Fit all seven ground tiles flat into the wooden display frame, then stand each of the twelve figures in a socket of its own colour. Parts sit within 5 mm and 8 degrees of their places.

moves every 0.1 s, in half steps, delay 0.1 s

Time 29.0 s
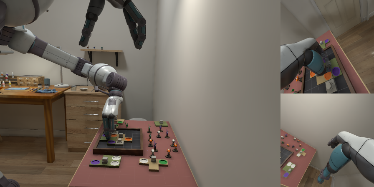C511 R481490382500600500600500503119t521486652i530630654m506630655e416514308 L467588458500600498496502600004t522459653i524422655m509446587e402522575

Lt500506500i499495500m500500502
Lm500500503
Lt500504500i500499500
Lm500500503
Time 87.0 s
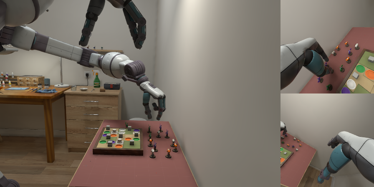C511 R481490382500600500600500503119t521486652i530630654m506630655e416514308 L521571477507600494406508534011t522464653i523420655m509446593e412508573

L550506521503426492500
L550508519505426492500e536530445
L548512519507432493500
L539524514507444495500
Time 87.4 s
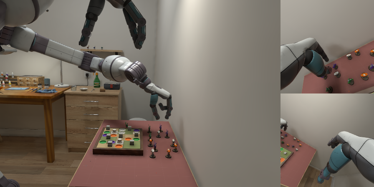C511 R481490382500600500600500503119t521486652i530630654m506630655e416514308 L531572482512599500402512485011t522464653i523420655m509446593e418514563

L525536509506460497500
L514544505504478496500
L504540502
L500526502
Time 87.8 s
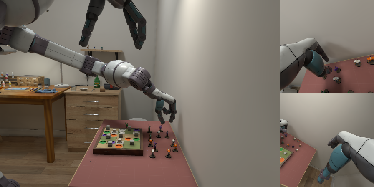C511 R481490382500600500600500503119t521486652i530630654m506630655e416514308 L535579484513599504407514467011t522464653i523420655m509446593e421520557

L500508500
hold
L498502498
hold
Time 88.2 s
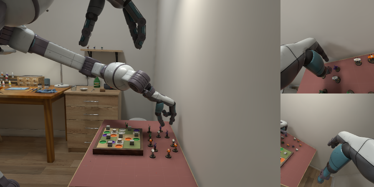C511 R481490382500600500600500503119t521486652i530630654m506630655e416514308 L535580483513599505407514467011t522464653i523420655m509446593e421520556

hold
L503512492500506502500e504496498
L506528482500514502500
L506538482500514500500
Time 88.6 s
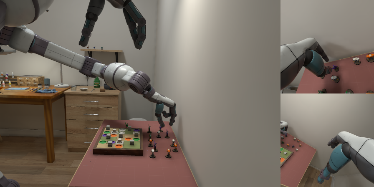C511 R481490382500600500600500503119t521486652i530630654m506630655e416514308 L535583482513599504405513471011t522464653i523420655m509446593e422520556

L503538490500508500500
L500530498
L500524500
L500516500
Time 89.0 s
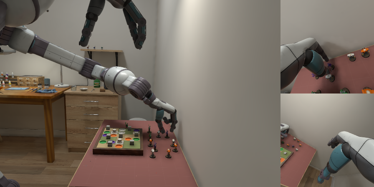C511 R481490382500600500600500503119t521486652i530630654m506630655e416514308 L536590480513599504404513475011t522464653i523420655m509446593e421523554

hold
hold
Lt500499500i501503500
Lt500496500i501507500
Lt500495500i501507500
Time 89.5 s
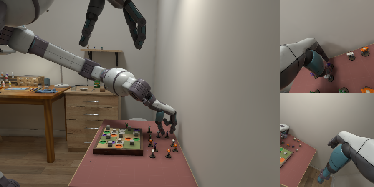C511 R481490382500600500600500503119t521486652i530630654m506630655e416514308 L536591480513599504404513475008t522463653i524423656m509446593e421524554

Lt500495500i501507500
Lt500495500i501507500
Lt500495500i501507500
Lt499495500i500506499
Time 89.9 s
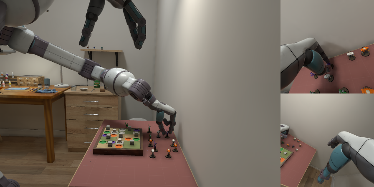C511 R481490382500600500600500503119t521486652i530630654m506630655e416514308 L536591480513599504404513475000t522458654i525431656m509446593e421524554

Lt500498499
Lt500497498i500505498m500500498
L500488500m500500496
L500470500e503482506
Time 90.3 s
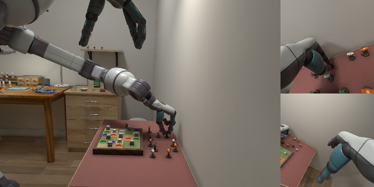C511 R481490382500600500600500503119t521486652i530630654m506630655e416514308 L536590480513599504404513475000t521458653i525433655m509446591e421524554

L500448500m500500497e507472511
L500436500e507470511
L498442500e505476509
L500454500e505480507
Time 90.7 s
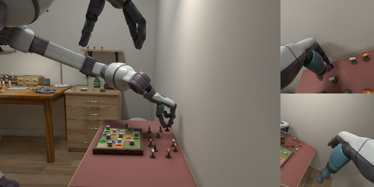C511 R481490382500600500600500503119t521486652i530630654m506630655e416514308 L536578480513599504404514475000t521458653i525433655m509446588e422518556

L500476498
hold
Lm500500499
hold
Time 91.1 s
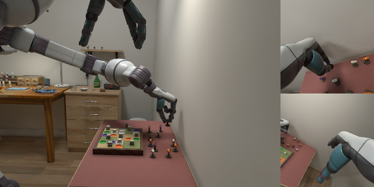C511 R481490382500600500600500503119t521486652i530630654m506630655e416514308 L536575480513599504404513475000t521458653i525433655m509446588e423517557

hold
L482492502500494502500
L459480506497486508500
L437476508495478512500
L422478512495472514500e486496521
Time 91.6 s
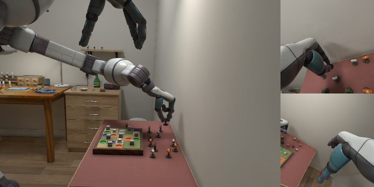C511 R481490382500600500600500503119t521486652i530630654m506630655e416514308 L530573481510599503406510468000t521458653i525433655m509446587e421517559

L412488513494470516500e484498520
L412492513492470515500e482504520
L412504511492470515500e480512518
L414510513492468515500e478516518
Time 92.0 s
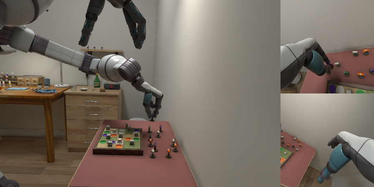C511 R481490382500600500600500503119t521486652i530630654m506630655e416514308 L512570483501600498414500449000t521458653i525433655m509446587e416518564

L427518511493472513500e479518514
L441532510493480511500e479520512
L465542507497488508500
L486544503
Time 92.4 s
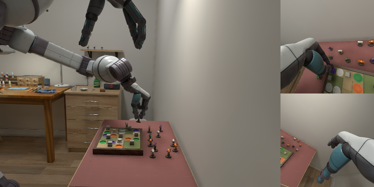C511 R481490382500600500600500503119t521486652i530630654m506630655e416514308 L498575485495600492424491436000t521458653i525433655m509446587e412522566

L498538500
L500528500500500502500t502496499
L500516500
hold
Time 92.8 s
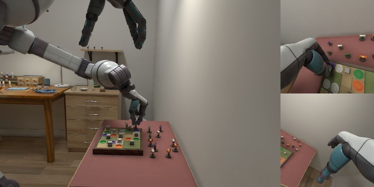C511 R481490382500600500600500503119t521486652i530630654m506630655e416514308 L497582485493599492425489435000t522458653i525433655m509446587e411525565

hold
hold
L502506502502500500500
L506510505504498500500
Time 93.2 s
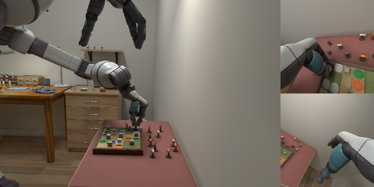C511 R481490382500600500600500503119t521486652i530630654m506630655e416514308 L497583485493599492425489435000t522458653i525433655m509446587e411525565

L509512507
L509510507
L502508502509500493500
L494504495516500483500
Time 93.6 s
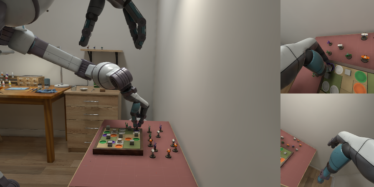C511 R481490382500600500600500503119t521486652i530630654m506630655e416514308 L499585486494600495425492434000t522458653i525433655m509446587e412525564

L489502491520500480500e507502491
L491502489518500484500t500497500i500502500
L495502493511500489500t500499500i500501500
Lt500501500i500500499
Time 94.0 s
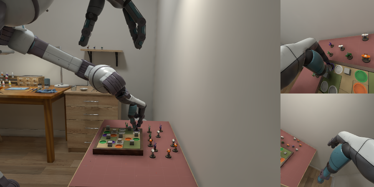C511 R481490382500600500600500503119t521486652i530630654m506630655e416514308 L498585485506600507425509434000t522458653i524432656m509446587e413526562

Li500500499
Lt500501500i500499500
Lt500501500i500498500
Lt500503500i499497500
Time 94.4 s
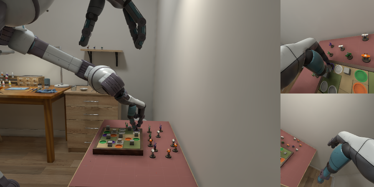C511 R481490382500600500600500503119t521486652i530630654m506630655e416514308 L498585485506600507425509434001t522460653i524431655m509446587e413526562

Lt500507500i499492500m500500502
Lt500506500i499491500m500500504
Lt500503500m500500504
Lt500499500
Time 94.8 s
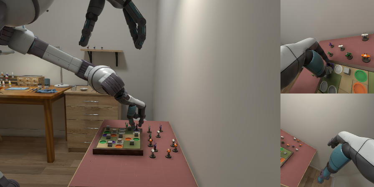C511 R481490382500600500600500503119t521486652i530630654m506630655e416514308 L498585485506600507425509434011t522466653i524423655m509446590e413526562

Lt500498500m500500502
Lt500497500
hold
L500498500
hold
L500492500
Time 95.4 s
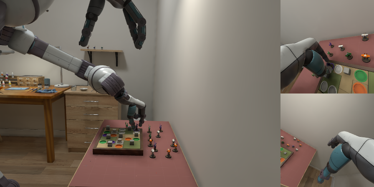C511 R481490382500600500600500503119t521486652i530630654m506630655e416514308 L498585485506600507425509434008t522462653i523421655m509446592e413526562

L500478500
L498460500
L491452507
L486456515e496476520
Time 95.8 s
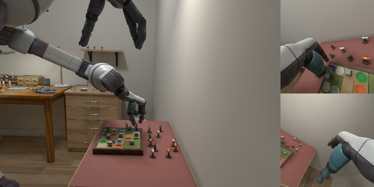C511 R481490382500600500600500503119t521486652i530630654m506630655e416514308 L497578485506600507426509434008t522462653i523421655m509446592e413524564

L489474513
hold
L498502500
hold
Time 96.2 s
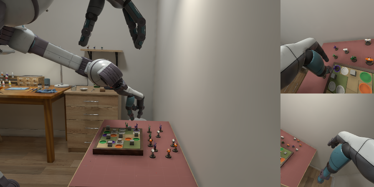C511 R481490382500600500600500503119t521486652i530630654m506630655e416514308 L495575487506600507425509434008t522462653i523421655m509446592e413522566

L504496496500502502500t500502500i500499500
L522484482498510504500i500498500
L544472464495522506500
L564476448493530507500
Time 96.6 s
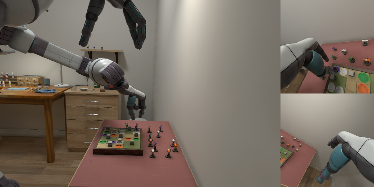C511 R481490382500600500600500503119t521486652i530630654m506630655e416514308 L500572484504600505421506440011t522464653i523420655m509446592e415520564

L572494443493534507500e533484469
L564518448493530505500e527494471
L548536463494524503500e516504478
L524546480496514502500
